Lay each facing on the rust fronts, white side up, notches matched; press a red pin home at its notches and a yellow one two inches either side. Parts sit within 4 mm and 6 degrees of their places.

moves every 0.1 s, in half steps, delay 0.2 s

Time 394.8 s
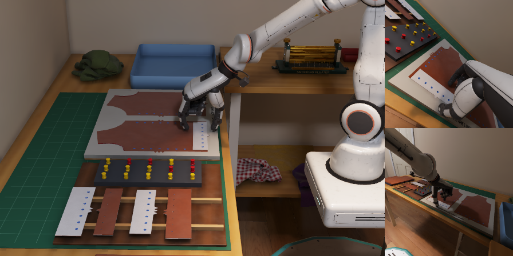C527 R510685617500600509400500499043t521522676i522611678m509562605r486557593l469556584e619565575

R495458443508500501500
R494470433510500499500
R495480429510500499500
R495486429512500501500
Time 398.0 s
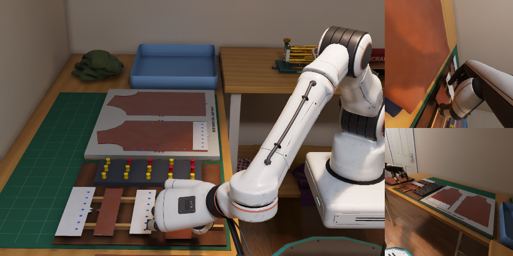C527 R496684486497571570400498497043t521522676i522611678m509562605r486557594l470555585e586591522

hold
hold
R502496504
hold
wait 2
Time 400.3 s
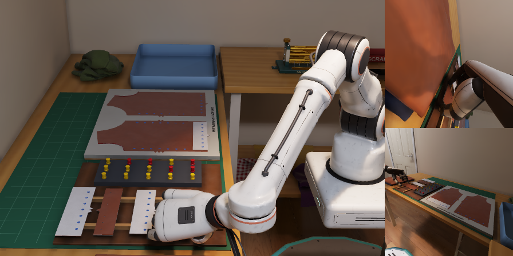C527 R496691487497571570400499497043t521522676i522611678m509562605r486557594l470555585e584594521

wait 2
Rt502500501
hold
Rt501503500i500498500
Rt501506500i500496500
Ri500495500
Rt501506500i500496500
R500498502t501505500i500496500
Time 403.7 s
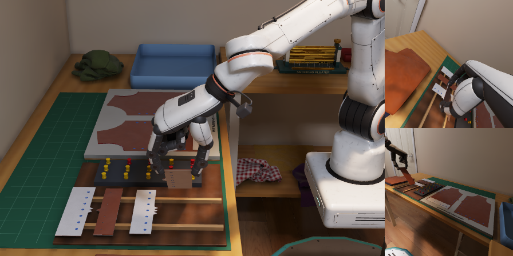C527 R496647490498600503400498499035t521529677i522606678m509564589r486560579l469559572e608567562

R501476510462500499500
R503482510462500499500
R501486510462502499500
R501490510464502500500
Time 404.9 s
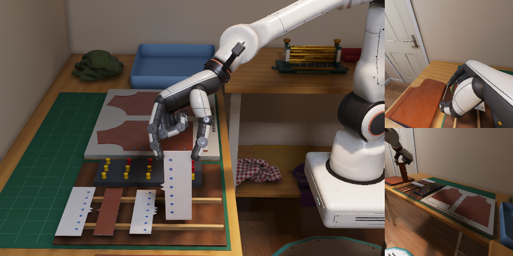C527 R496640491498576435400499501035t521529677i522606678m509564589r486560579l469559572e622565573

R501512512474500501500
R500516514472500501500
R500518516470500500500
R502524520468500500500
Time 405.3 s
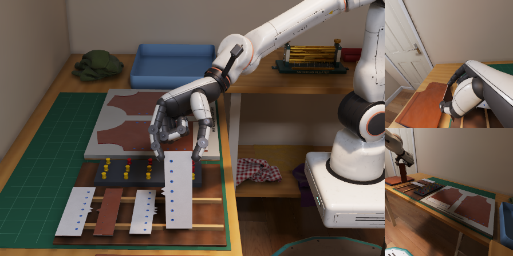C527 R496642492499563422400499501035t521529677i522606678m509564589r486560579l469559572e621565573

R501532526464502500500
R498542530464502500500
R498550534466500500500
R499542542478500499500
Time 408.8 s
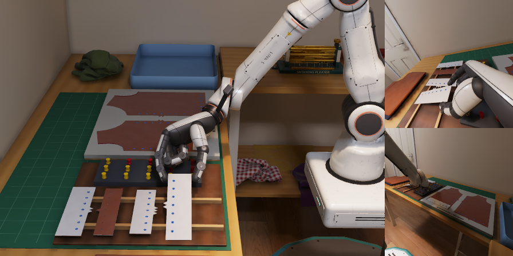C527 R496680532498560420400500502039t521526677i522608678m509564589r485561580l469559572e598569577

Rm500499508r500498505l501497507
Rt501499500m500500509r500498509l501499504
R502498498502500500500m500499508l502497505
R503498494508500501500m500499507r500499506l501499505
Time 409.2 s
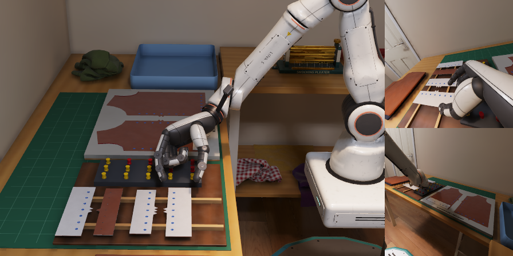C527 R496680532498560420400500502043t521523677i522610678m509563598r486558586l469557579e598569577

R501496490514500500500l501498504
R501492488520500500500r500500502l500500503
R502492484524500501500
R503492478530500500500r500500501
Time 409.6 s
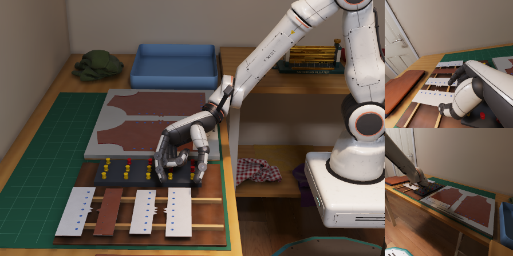C527 R496680531499568426400500502042t522523677i522611678m509562605r486557593l470555583e603567575

R501492476534500500500
R501490478534500500500
R501492478532500502500
R500494484526500501500
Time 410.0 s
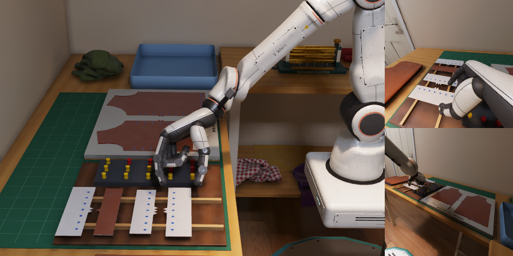C527 R496680527499583445400500501042t522523677i522611678m509562605r486557594l469556584e611566573

R502496486520500500500
R501496488518500500500
R501498488518500500500
R501502490516500500500
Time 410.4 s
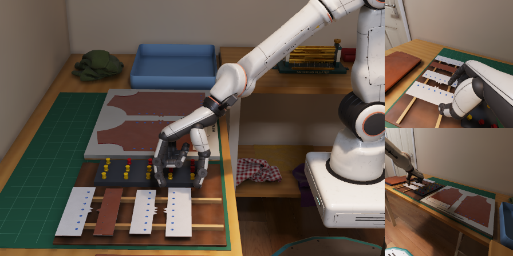C527 R496679524499592460400499501042t522523677i522611678m509562605r486557594l469556584e614566572

R501502490514500500500
R503502490512500499500
R501502490514500500500
R501506490516500500500
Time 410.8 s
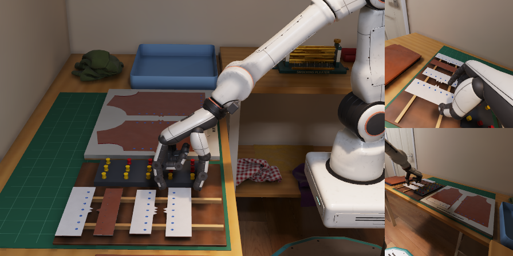C527 R496680523499595470400499501042t522523677i522611678m509562605r486557594l469556584e614566571

R501506490516500500500
R501506488518500500500
R501506488518500500500
R499508488520500502500
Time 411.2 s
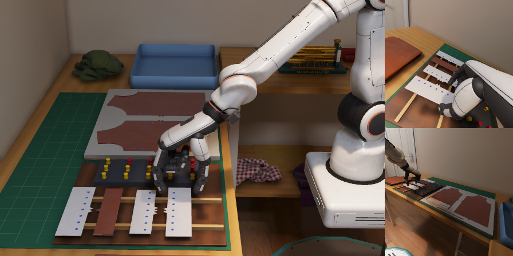C527 R496682521499598482400499501042t522523677i522611678m509562605r486557594l469556584e612566569

R500508486522500503500
R499508488520500500500
R499506492514500500500
R502502496
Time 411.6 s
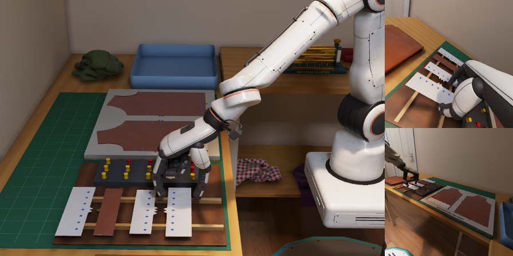C527 R496684518498600498400498501042t522523677i522611678m509562605r486557594l469556584e608567566

R502500500502498500500
hold
hold
hold
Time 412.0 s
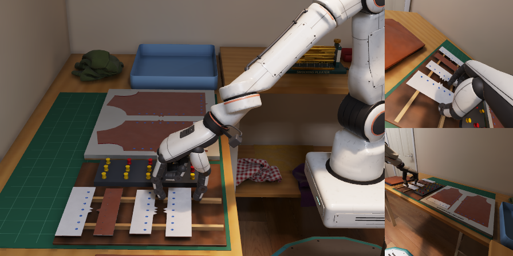C527 R496684518498600501400498500042t522523677i522611678m509562605r486557594l469556584e608567565

R502502502
R502506502
R502510504
R502510504498498500500
R502510504
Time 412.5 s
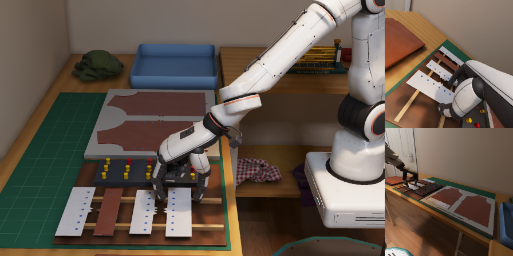C527 R496685518498600501400498500042t522523677i522611678m509562605r486557594l469556584e607567565

R500508502
R500508502
R502510502
R502510502
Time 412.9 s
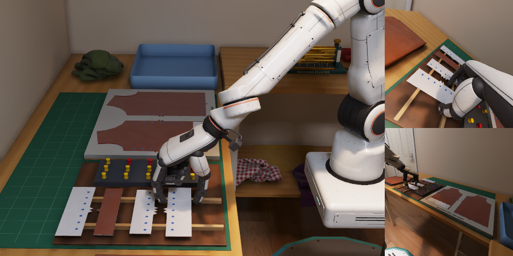C527 R496688518499600500400499499042t522523677i522611678m509562605r486557594l469556584e606567565

R502508502
R502504502
R502502502
R500502502
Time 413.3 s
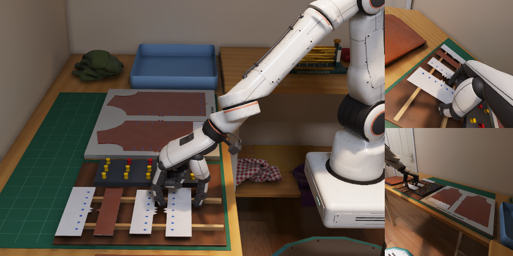C527 R496690518499600500400499499042t522523677i522611678m509562605r486557594l469556584e605567564

R500502500
R502498502
R502498502
hold
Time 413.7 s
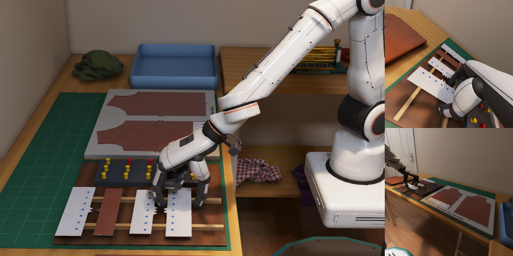C527 R496690518499600500400499499043t521522677i522611678m509562605r486557594l469556584e605568564

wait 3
Rt500504500i500497500
Rt500506500i500495500
Ri500495500
Rt500505500i500495500
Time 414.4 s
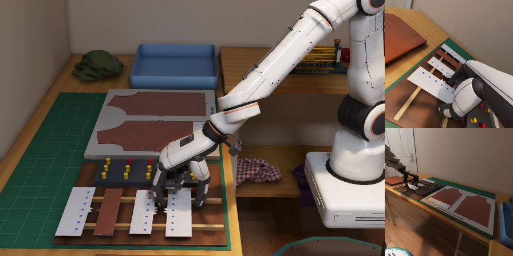C527 R496690518499600500400499499041t521524677i522609678m509562605r486557594l469556584e605568564

Rt500505500i500499500
Rt500503499i500497499
Rt500506499i500493499m500500497r500501497l501500497
Rt501509498i501489498m500500495r500500496l501501496
R500496502t501509499i501490499r500500496
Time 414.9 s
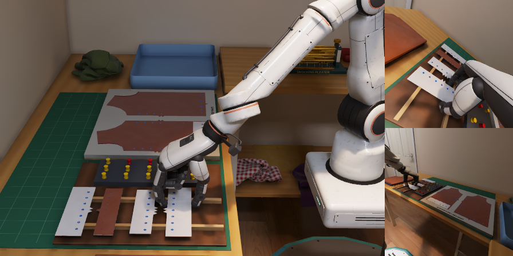C527 R496690518499600500400499499035t521528676i521605678m509562604r486557593l470556584e605568564

R500486502t501510499i501490499m500500495r500500496l501501496
R502472502500502500500m500500496r500500496
R501456508500504500500m500500496r500501496l501501497
R500446518500508500500m500500496r500501496l500501497
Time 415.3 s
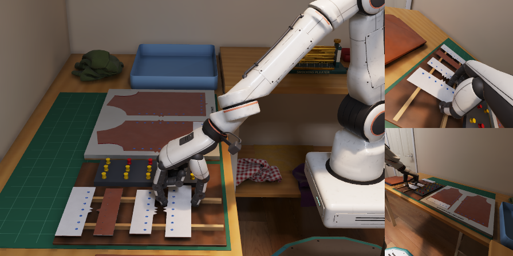C527 R496688519498600500400498499034t522528677i521604678m509562598r486557587l470557579e606567565

R497446542500518500500m500500496r500501496l500501497
R494454564502528500500m500500496r500501496l500501497
R493466578502534498500m500501496r500501496l500501497
R492476584502536498500
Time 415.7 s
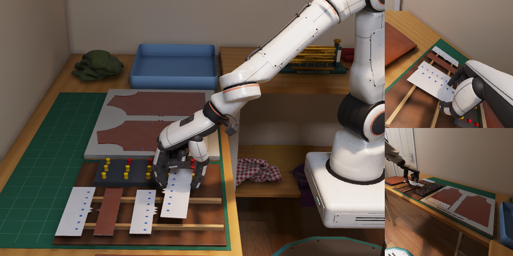C527 R495677527498600501401498512034t522528677i521604678m509562593r486558583l470558575e612566568

R491486590502536498500m500502498r499502498
R491492588502536498500
R489496589504536498500
R489500587504534498500
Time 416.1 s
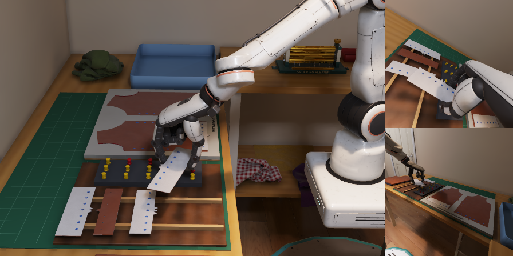C527 R493673546500600501408499539035t522528677i521604678m509564589r486560580l469559573e614566570

R489500587504534500500
R491500590504536500500
R491502590504536498500
R489502589504536498500
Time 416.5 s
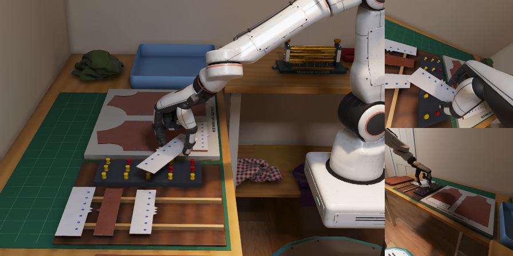C527 R491673565501600502421499561035t522528677i521604678m509564589r486560580l469559573e611566570

R489500589504536498500
R491500590504536498500
R491500592504536498500
R489500589504536498500
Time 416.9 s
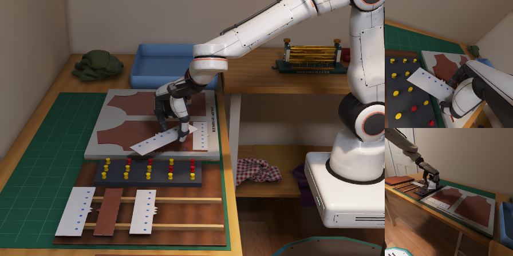C527 R489673584503600503440500580035t522528677i521604678m509564589r486560580l469559573e605567571

R489500591502536498500
R489502589502536498500
R491504590504536498500
R491508588504534498500
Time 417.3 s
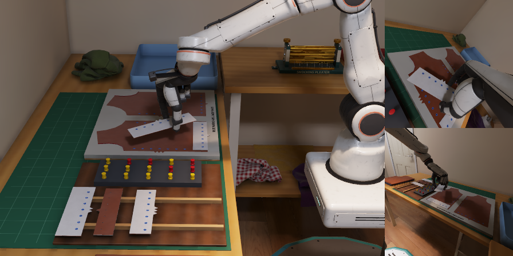C527 R487673603505600502464500593035t522528677i521604678m509564589r486560580l469559573e596569573

R491514588502534498500
R490520583502534498500
R492526569502528500500
R495532554502522500500t499510498r500501499
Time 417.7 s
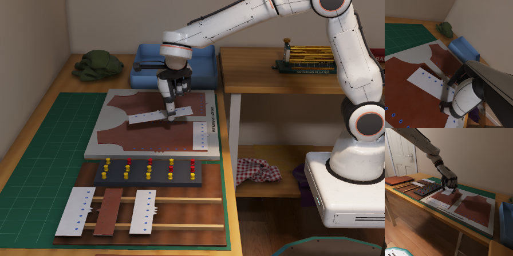C527 R485676622507600501490500599035t522528677i521604678m509564589r486560580l469559573e585574578

R499532528502512500500
R501530510
R502518500
hold
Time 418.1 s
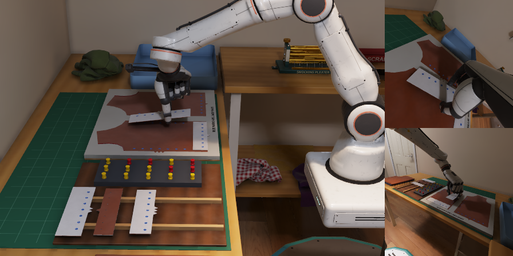C527 R484683629507600501500499600035t520528676i521605678m509564589r486561579l469559573e578577581

hold
hold
R500506500502500500500
R500512498502502502500t501510499
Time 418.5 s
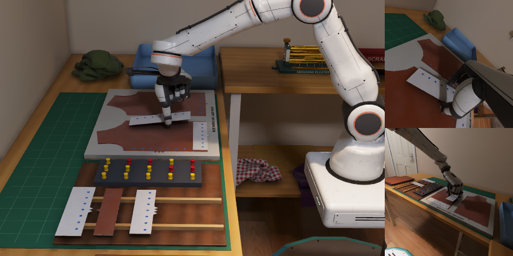C527 R484684629507600501500499600035t520528676i521605678m509564589r486561579l469559573e578578581

R500514498
R502510500
R502506500
hold
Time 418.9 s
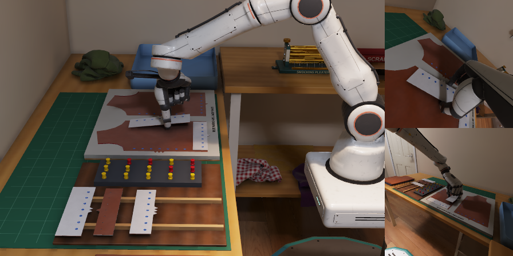C527 R484687629506600502501498600035t520528676i521605678m509564589r486561579l469559573e577578580

hold
hold
R504498500
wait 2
Rt502510499
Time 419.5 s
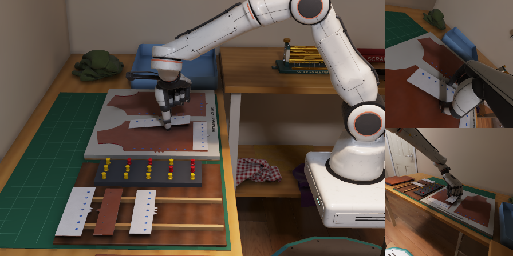C527 R484687629506600502501498600035t520528676i521605678m509564589r486561579l469559573e577578581

hold
hold
Rt500505499i500495499
Rt499500500i500499500
Rt499499500i500501500
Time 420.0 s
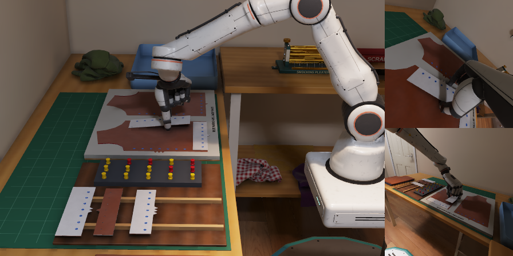C527 R484687629506600502501498600036t521527677i521605678m509564589r486561579l469559573e577578581

Rt499499500i500502500
Rt500498500i500502500
Rt500497500i500503500
Rt500496500i500503500
Rm500498507r500500504l500499502
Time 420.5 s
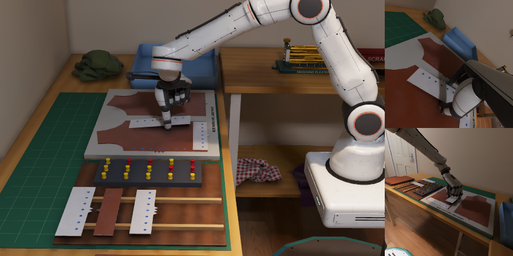C527 R484687629506600502501498600039t520525677i521608678m509564589r486561579l469559573e577578581

Rm500499508r500498505l501497508
Rt501500500m500500508r500497510l500498505
R502492500m500500508r500499506
R502482500m500499507r500500505l501498504
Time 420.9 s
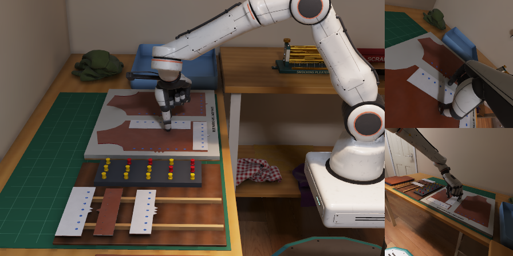C527 R484687629506600502501498600043t521522677i521610678m509563597r486559586l469556578e577578581

R502474500m499499506r500500503
R502474500r500500503l501498504
R502480500r500500503l501500502
Rr500499502l500501502
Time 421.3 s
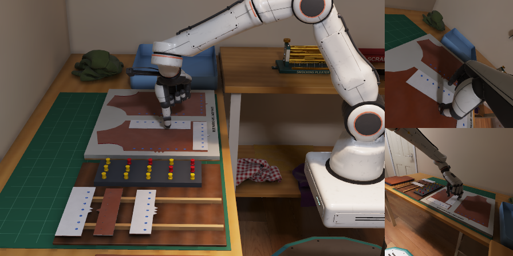C527 R484683629506600502501498600042t521523677i521610678m509562605r486558591l470554582e579577580

hold
Rr500499501l500501501
hold
R502488500t500502500i500499500
R502474498t501511499i501490499m500500499r500500498l501500499
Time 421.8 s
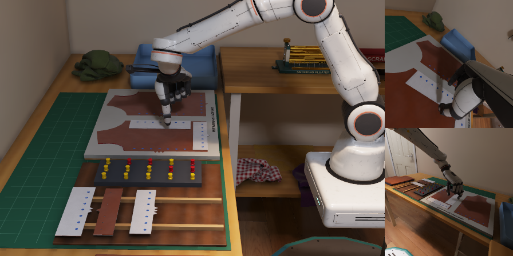C527 R484682629506600502501498600042t521523677i521610678m508562605r486557594l470555584e579577580

R500468484500496500500t500503500i500497500m500500501r499500500l501500500
R497472459500488500500t500508499i501493499m501500500r500500499
R497480439500480500500t500498500i500501500m500500501r500500501l500500501
R497486429500470502500t500498500
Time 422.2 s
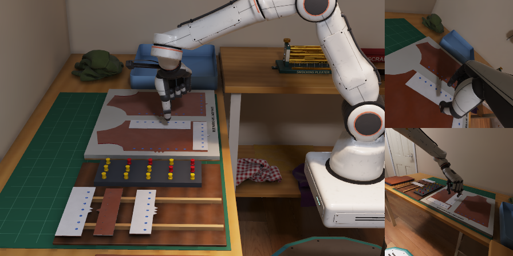C527 R483677627506600502498498600033t522529676i522605678m508562605r486557593l470555584e582575579

R497492423500466502500
R498494421500464502500
R496496419498462502500
R496496419498462502500
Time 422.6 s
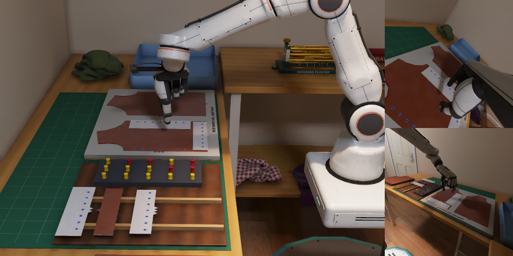C527 R482675611505600504476497597035t522528676i522605678m509562605r486557594l470555585e589572574

R496498421498464502500
R495498423498464502500
R496498421498464502500
R498498421498464502500
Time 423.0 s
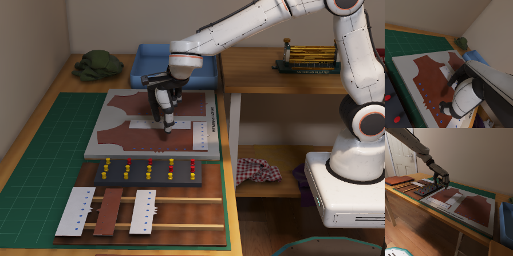C527 R481674593503600505450497586035t522527676i522605678m509562605r486557594l470555585e595570571

R496498421496464502500
R495498423496464502500
R495498423496464502500
R495498423496464500500
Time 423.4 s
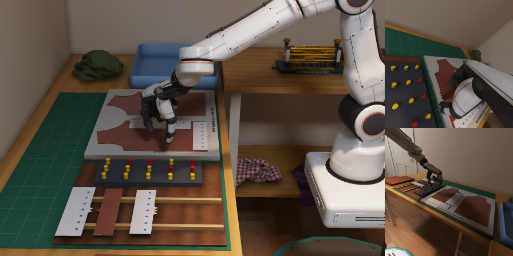C527 R479674576501600505428497569035t522527676i522605678m509562605r486557594l470555585e599568569

R493498423498464502500
R494498421496464502500
R495498423496464502500
R495498423496462502500
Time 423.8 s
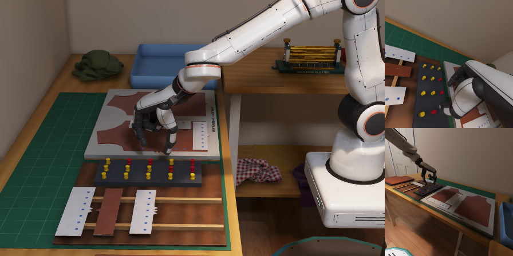C527 R478674558500600504412498547035t522527676i522605678m509562605r486557594l470555585e601568568

R495500423496464500500
R493502423496464500500
R493504423496464502500
R494508421496468502500
